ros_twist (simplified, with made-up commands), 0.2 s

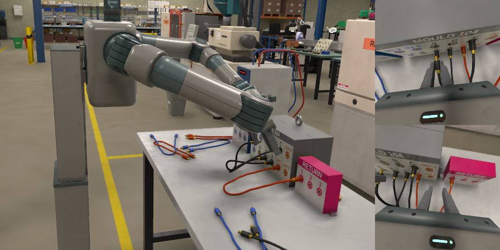R 668 -187 1026, 50 0 -86, 1 -100 0, 32. L 691 32 989, 34 1 -94, 0 -100 -1, 17. Base. Camera -99 -1466 1544, 29 92 -28, 96 -29 3

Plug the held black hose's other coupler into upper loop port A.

right_twist: {linear: {x: 0.001, y: 0.004, z: 0.000}, angular: {x: 0.00, y: 0.00, z: 0.00}}
right_gripper: {position: 0.032}
left_twist: {linear: {x: 0.014, y: 0.001, z: -0.002}, angular: {x: 0.00, y: 0.00, z: 0.00}}
left_gripper: {position: 0.000}
cmd_vel: {linear: {x: 0.000, y: 0.000}, angular: {z: 0.00}}
